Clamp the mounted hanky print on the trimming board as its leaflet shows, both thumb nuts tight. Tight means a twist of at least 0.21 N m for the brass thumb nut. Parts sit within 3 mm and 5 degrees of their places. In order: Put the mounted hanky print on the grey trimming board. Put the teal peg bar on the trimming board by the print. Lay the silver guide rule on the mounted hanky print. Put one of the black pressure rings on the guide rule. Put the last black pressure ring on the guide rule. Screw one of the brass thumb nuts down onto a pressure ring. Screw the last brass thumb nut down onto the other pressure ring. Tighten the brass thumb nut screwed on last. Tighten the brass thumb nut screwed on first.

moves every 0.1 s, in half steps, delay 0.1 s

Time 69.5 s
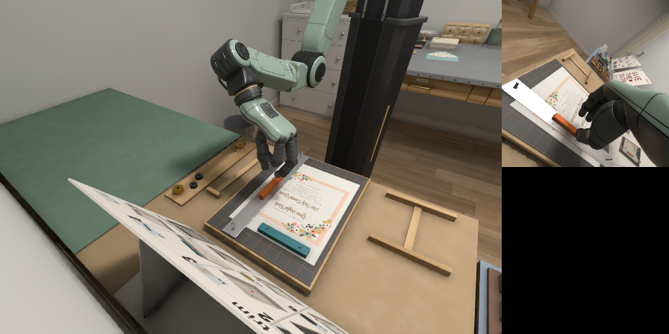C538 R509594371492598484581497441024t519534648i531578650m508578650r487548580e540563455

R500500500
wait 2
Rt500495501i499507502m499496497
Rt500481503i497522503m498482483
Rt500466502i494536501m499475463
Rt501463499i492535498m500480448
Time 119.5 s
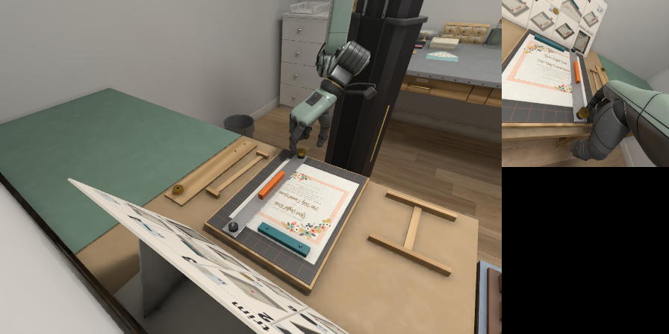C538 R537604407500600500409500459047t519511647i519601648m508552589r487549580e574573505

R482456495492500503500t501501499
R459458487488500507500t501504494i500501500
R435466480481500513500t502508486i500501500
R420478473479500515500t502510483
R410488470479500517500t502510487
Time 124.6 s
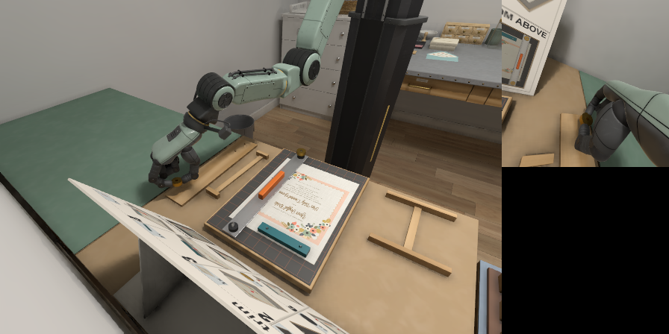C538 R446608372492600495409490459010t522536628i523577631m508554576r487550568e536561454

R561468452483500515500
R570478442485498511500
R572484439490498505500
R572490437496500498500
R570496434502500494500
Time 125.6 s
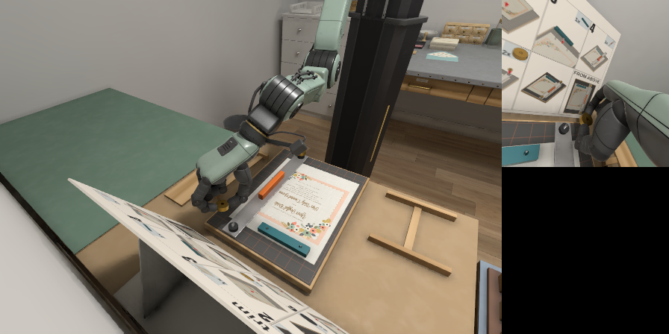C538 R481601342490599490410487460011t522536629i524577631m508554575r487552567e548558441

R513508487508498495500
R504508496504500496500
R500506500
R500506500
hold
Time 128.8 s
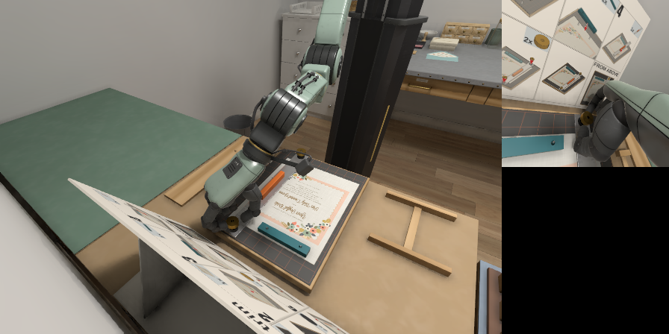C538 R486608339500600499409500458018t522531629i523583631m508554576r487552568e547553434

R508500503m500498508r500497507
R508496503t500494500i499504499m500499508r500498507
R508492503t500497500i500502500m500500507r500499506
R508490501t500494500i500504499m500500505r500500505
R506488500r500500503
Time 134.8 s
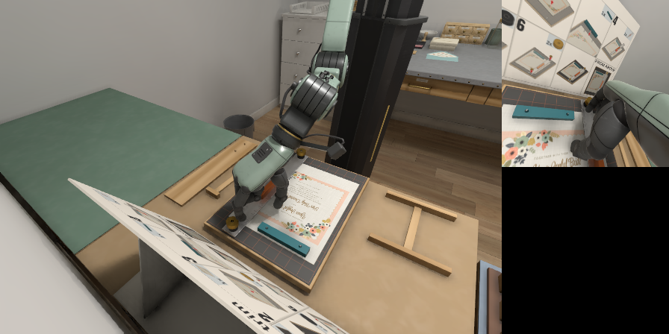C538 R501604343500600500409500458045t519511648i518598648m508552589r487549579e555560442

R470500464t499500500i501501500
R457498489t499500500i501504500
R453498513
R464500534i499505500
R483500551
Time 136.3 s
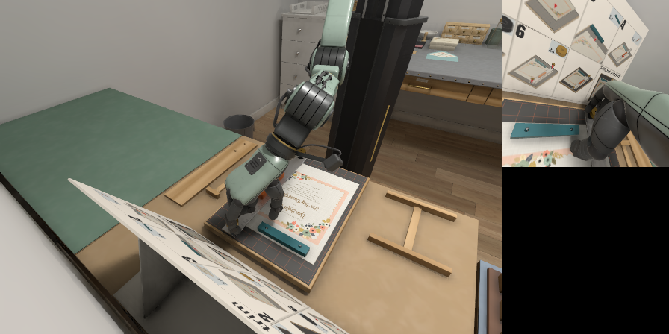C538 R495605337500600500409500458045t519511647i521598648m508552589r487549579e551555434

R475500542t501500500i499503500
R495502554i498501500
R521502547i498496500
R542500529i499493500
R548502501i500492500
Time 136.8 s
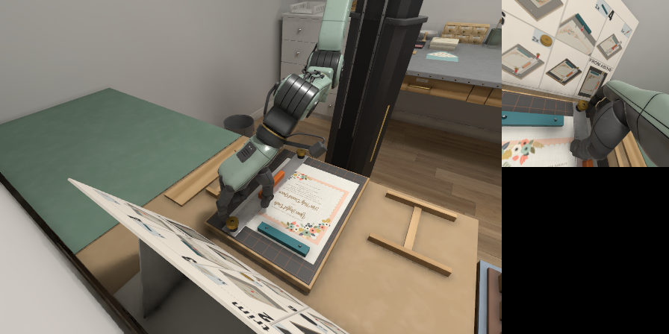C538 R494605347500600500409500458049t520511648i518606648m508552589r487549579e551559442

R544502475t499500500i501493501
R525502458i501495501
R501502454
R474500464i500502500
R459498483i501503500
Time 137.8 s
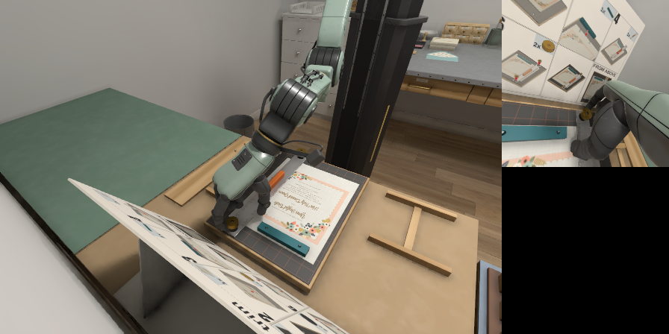C538 R490605341500600500409500458047t519511647i520603648m508552589r487549579e549556436

hold
R500500500i500498500
Rt499500500
R502500504
R511500519i500498500
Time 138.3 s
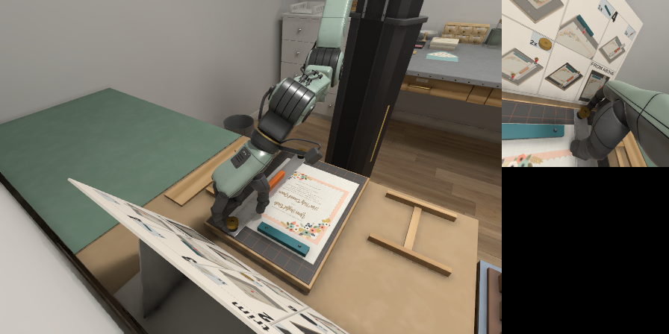C538 R490605342500600500409500458047t520511647i519602648m508552589r487549579e549556438

R524500534500502500500
R538502527
R546502509i501494501
R543500483
R532500464
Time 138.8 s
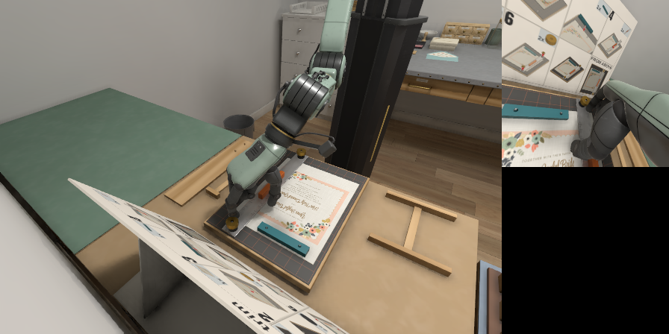C538 R498605347500600500409500459046t519511647i518600648m508552589r487549579e554561443

R509500454i502500500
R487502457i500502500
R468500472
R458498491
R459498513t501500500i500502500
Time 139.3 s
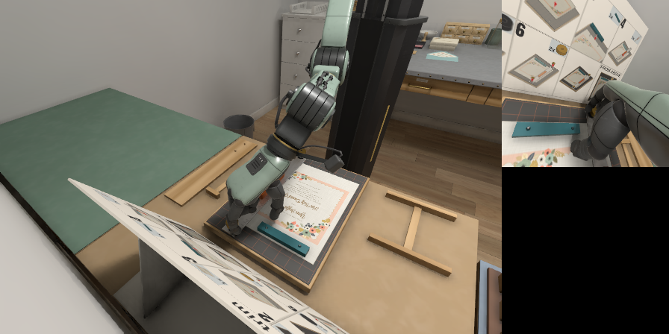C538 R496605337500600501409500459045t519511647i520599649m508552589r487549579e552555435

R468498534
R485500549i498502499
R509502551
R532500536i498495499
R545500515i499493500
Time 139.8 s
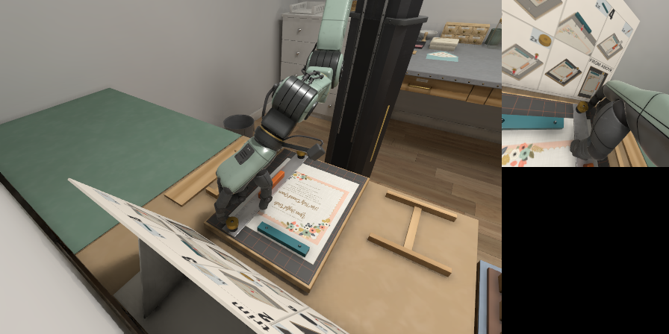C538 R493605346500600500409500459048t520511648i519605648m508552589r487549579e551559441

R545502489t499500500i500494500
R536502468t498500500
R515502457t499500500i501498500
R493502455t499500500
R472498468i501503501
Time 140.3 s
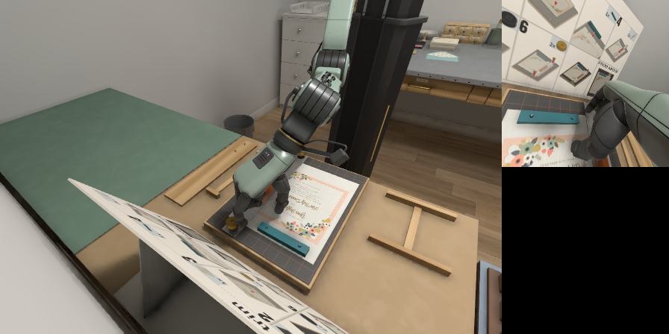C538 R500605340500600500409500459044t518511647i519596648m508552589r487549579e554558439

R459498487t501500500
R457498511i500504500
R462500530i499505500
R474502530
R486502523
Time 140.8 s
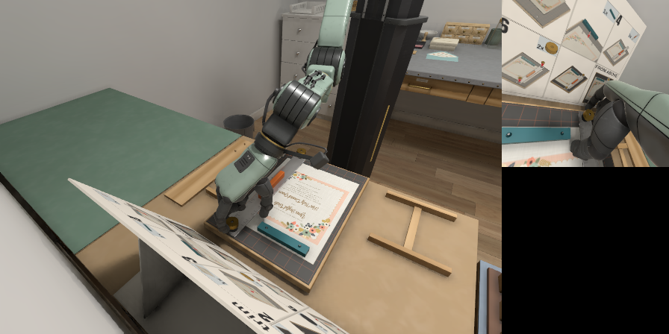C538 R491605340500600500409500458047t519511647i521603649m508552589r487549579e550555435

Ri499499500
Ri499499500
R500500500i500499500
hold
Ri501498500
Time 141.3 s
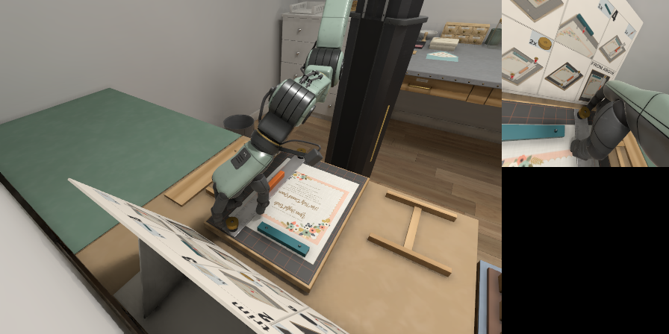C538 R490605342500600500409500459047t519511648i519602649m508552589r487549579e549556437

Rt499500500
R507500510i500499500
R518500527500498500500i500499500
R532500534i500497500
R543500521
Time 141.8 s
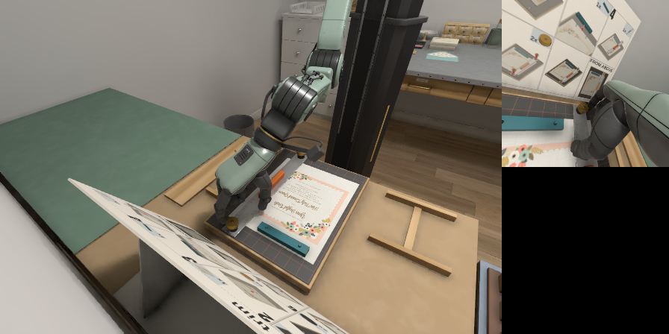C538 R492605346500600500409500458048t519511647i519604648m508552589r487549579e551558440

R546500497i501494500
R542500473i501496500
R523500459
R499500456i501500500
R478500463i500502500
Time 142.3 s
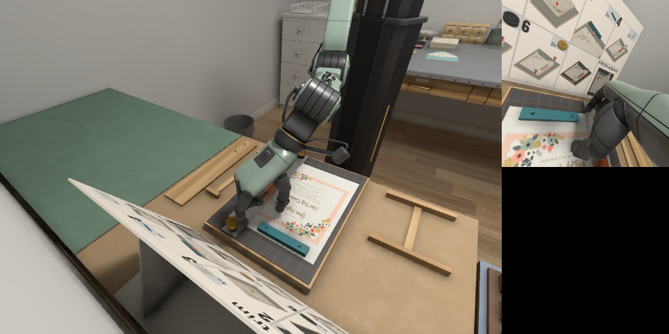C538 R501605341500600500409500458045t519511647i520598648m508552589r487549579e555559440

R461498477
R456498499t501500500
R461498520
R470500530i499502500
R480502529i497502500
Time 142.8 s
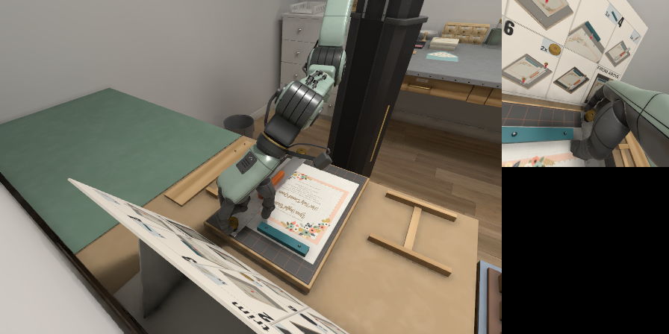C538 R492605339500600500410500457046t519511647i522601649m508552589r487549579e550555435

R491502519
Ri498498500
Ri499498500
Ri500498500
Ri501497500
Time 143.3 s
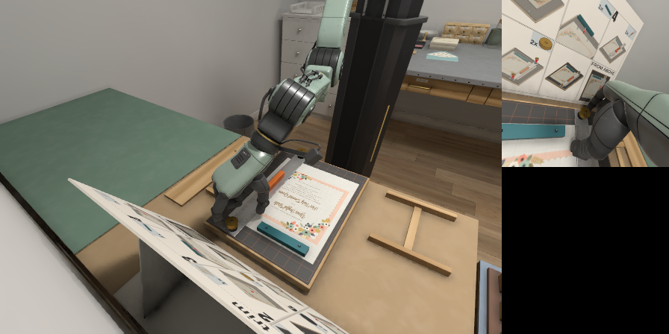C538 R490605342500600500409500458047t519511648i518602648m508552589r487549579e549556438

R500496502t499500500
R502488502
R502476500
R502464500i501496500
R500462500
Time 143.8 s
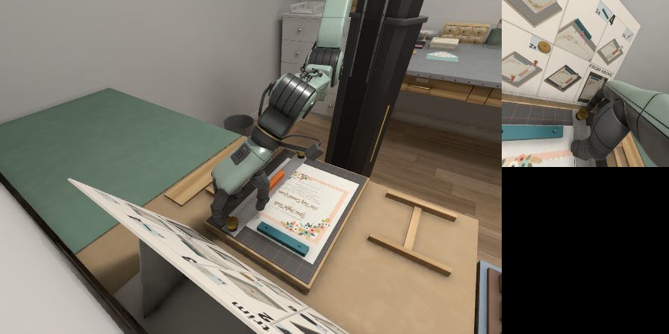C538 R490601342500600500409500458046t519511647i519600648m508552589r487549579e549556437

R500472502i501500500
R498484500i500502500
hold
Rt501500500
hold
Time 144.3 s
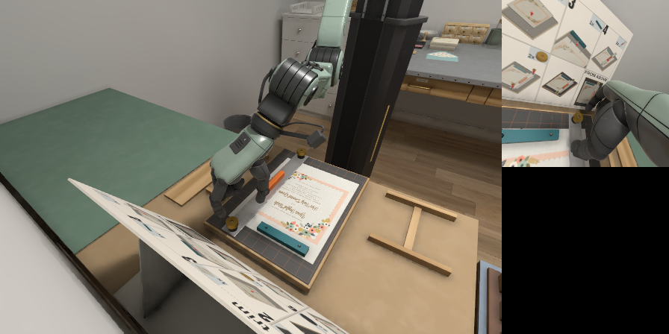C538 R490597342500600500409500458046t519511647i520600648m508552589r487549579e549556437

hold
Rt501499500i500501500m500500501
Rt500494501i502508502m499501514
Rt500486502i506512503m498511538
Rt500483501i509520501m499545555
Rt500482499i507516499m501570545
Ri506511498m502562522
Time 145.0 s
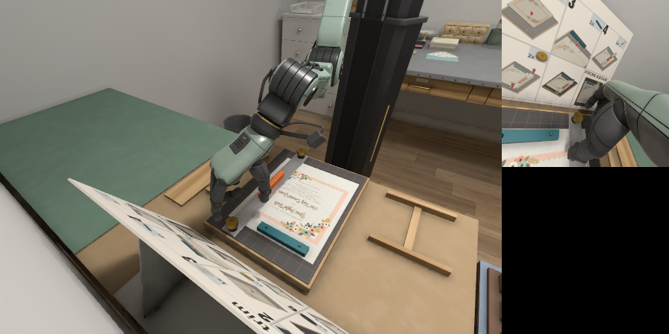C538 R490597342500600500409500458071t519499649i525614651m506563627r487549579e549556436

Rm502531503
Rm501511500
Rm500504500
hold
R500500500500498500500t500503501i500494501m500494500
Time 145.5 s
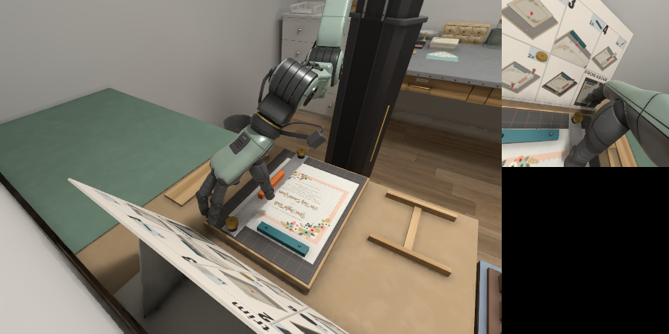C538 R490597342500600500409500458115t519487648i531625649m508625650r487549579e549556436

R500500500498492500500t500506501i500490501m500490500
R498498498498484502500t500509501i500488501m500488500
R496498498498476502500t500511500i500489500m500489500
R496500498498470502500t500511500i500490500m500489500
R496502498498466502500t500511500i500490500m500489500
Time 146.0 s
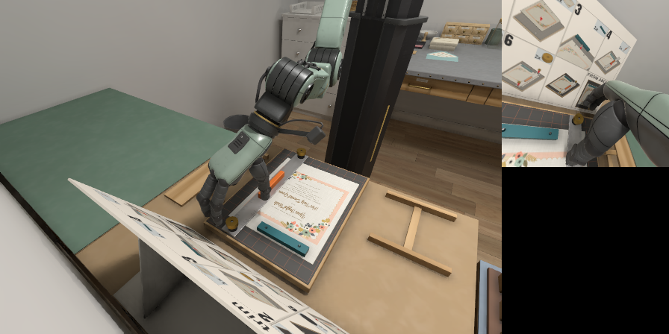C538 R490596341499600499415499448097t520497649i531612650m508613650r487549579e548557439

R494500496498464500500t500511500i500490500m500489500
R494500494498464500500t500511500i500489500m500489500
R492500495498464502500t500511500i500489500m500489500
R494500496498464502500t500510500i500489500m500489500
R494500496498464500500t500510500i500489500m500489500
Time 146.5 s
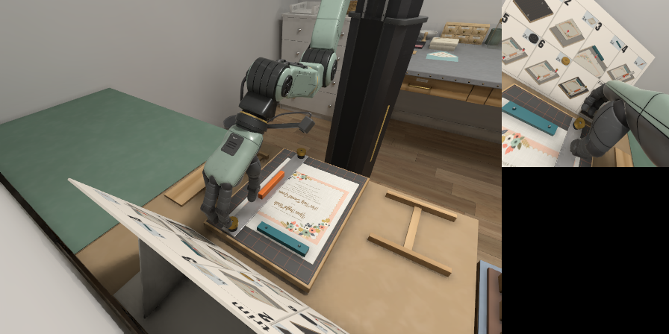C538 R488597340498600498437497422063t519513649i531595650m508596650r487549579e545558442

R494500496500464500500t500509500i500494500m500495500
R494502496500466500500t500510500i500494500m500495500
R494502494500466500500t500501499i500497499
R494504496500464500500t500504499i500494499m500494499r500500497
R496502496500464500500t500501500i500499500m500498500r500500501
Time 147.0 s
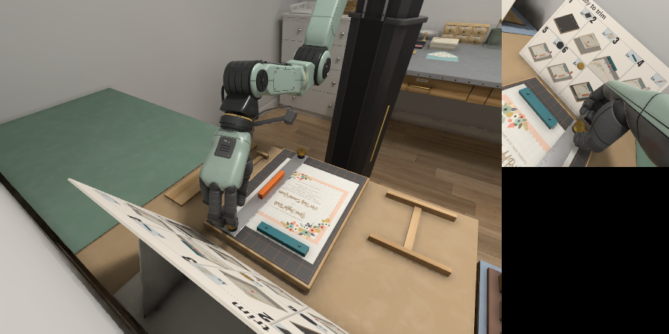C538 R487597338498600497470497405039t519526648i531583650m508584650r487549579e538555441

R496504498502464498500t500499500r500500501
R496504496502464498500t500503500i500499500m500499500r500500501
R496506498502466498500t500502500i500501500m500501500r500500501
R496506498502468498500
R498504500502472498500
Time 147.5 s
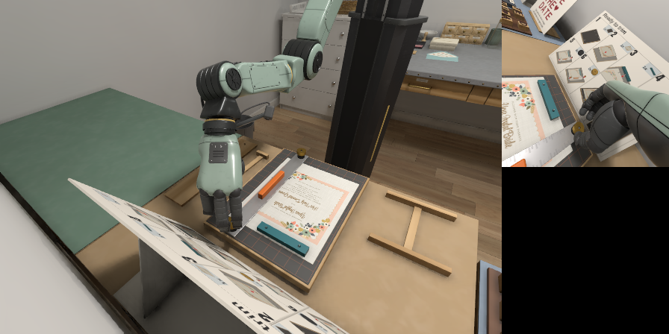C538 R486598338500600498501498400034t519528648i531581650m508582650r487549579e532550437

R498502500502482498500
R500508500502490500500
R500516500
R500520500
R500518500
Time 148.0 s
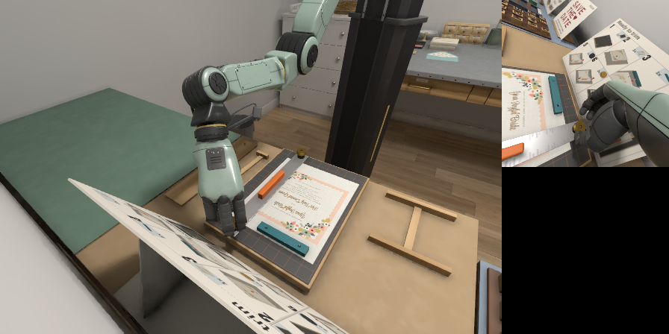C538 R486601337500600500517500401035t520529648i531583650m508583650r487548580e528545434

R500514500
R500510500
R500506500
R500504500
hold
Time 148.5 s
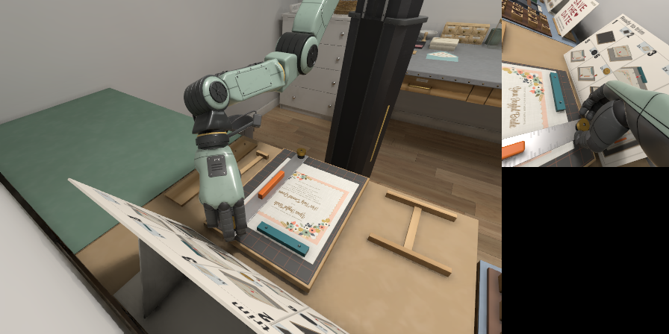C538 R486604337500600500517500401035t520529648i531583650m508583650r487548580e528545434

hold
hold
R500500502t500502500i500496500m500497500
R498500504500502500500t500506500i500493500m500493500
R498498504500504500500t500509500i500490500m500490500
R500498502500506500500t500510500i500495500m500490500
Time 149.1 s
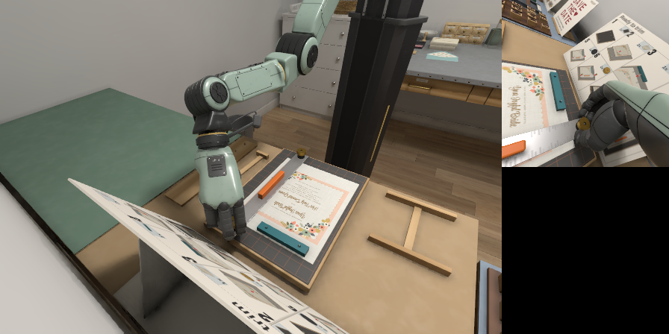C538 R485605338500600500516500401027t520532648i531578650m508579650r487548580e528546435

R500500500500506500500t500505500i500494500m500495500
R500502500500506500500t500504499i499497499m500498499r500500499
R502502500500512500500t502516495i498491497m499492496r500500497
R500502502500520500500t503528490i498487495m499487493r500500496
R500500502500536500500t504530489i498486495m499486493
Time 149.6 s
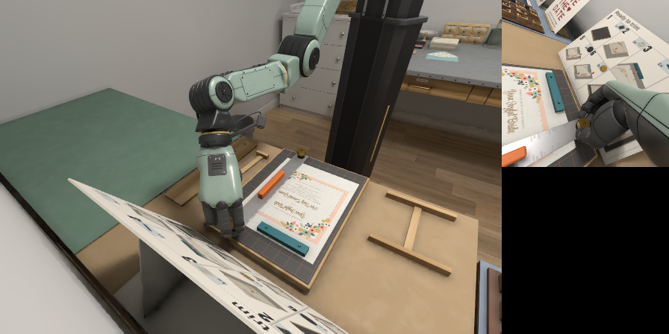C538 R485605338500600500507500400019t519536649i530573650m508575650r487549578e530548436

R500500500500552500500t504528490i498486495m499485494r500500496
R500500500500560500500t504524492i498487496m500487495
R500500500500562502500t504522493i498488496r500500497
R500500500500560502500t505521493i498489497m500487495r500500497
R500500500500560500500t506523492m499486494r500501497
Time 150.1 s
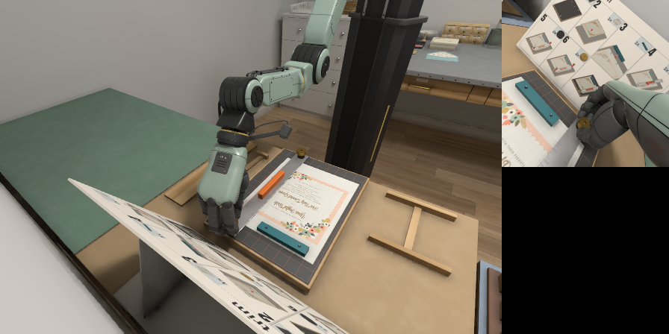C538 R485605338500600499457500410018t517537648i532572650m509575650r487549573e539554440

R500500502502562500500t506521494m498487495r500501497
R500500502502560502500t506521493r500501497
R500500502502560502500t507524492i497488496m499485494r500501497
R500500502502562500500t507527490i497487495m499484493
R500500504500562500500t508530489i497485495m499482492r500502499
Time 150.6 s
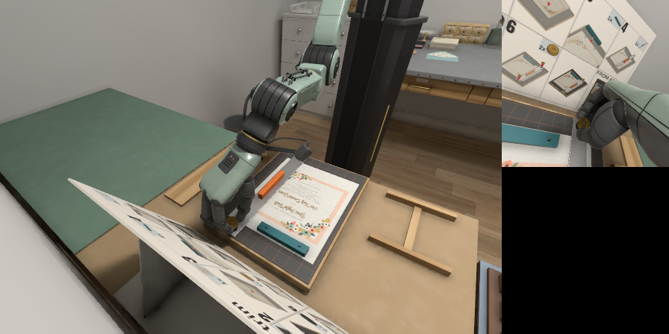C538 R485605337500600499412500452017t518538648i531571650m508576650r487550568e546553434

R500500504502560500500r499502499
R500500504502560500500i497487495
R500500506502560500500
R500500506502554498500
R502500506502542498500
